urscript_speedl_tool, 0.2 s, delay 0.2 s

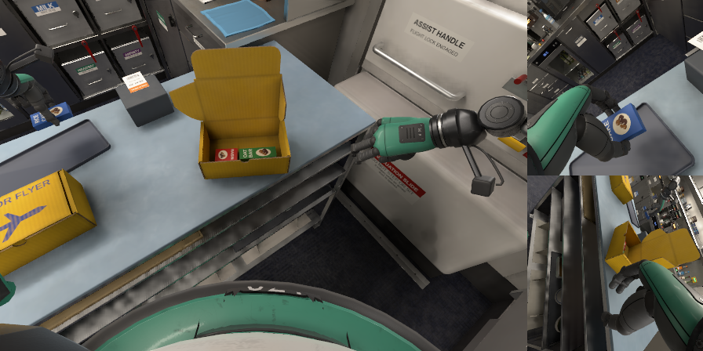R 238 449 331, -7 93 35, -100 -9 3, 39, tips 15 20 124, 24 74 126, 6 74 125, -10 40 66, -22 39 60. L -535 448 473, 1 100 1, 59 0 -81, 45, tips 15 -14 124, 23 -73 125, 7 -74 125, -10 -42 56, -22 -41 51. Base. Head 4 56. Camera 557, 0 84 54, 100 0 0

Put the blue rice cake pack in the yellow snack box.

speedl(in_tool([0.000, 0.000, 0.000, 0.00, 0.00, 0.00]), a=5) # right
rq_move(149) # right
set_thumb([0.000, 0.000, 0.000]) # right
set_index([0.000, 0.000, 0.000]) # right
set_middle([0.000, 0.000, 0.000]) # right
set_ring([0.000, 0.000, 0.000]) # right
set_little([0.000, 0.000, 0.000]) # right
speedl(in_tool([0.092, 0.137, -0.076, 0.06, -0.01, 0.31]), a=5) # left
rq_move(175) # left
set_thumb([0.000, 0.000, 0.000]) # left
set_index([0.000, 0.000, 0.000]) # left
set_middle([0.000, 0.000, 0.000]) # left
set_ring([0.000, 0.000, 0.000]) # left
set_little([0.000, 0.000, 0.000]) # left
set_base([0.000, 0.000, 0.00])
set_head([0.00, 0.00])
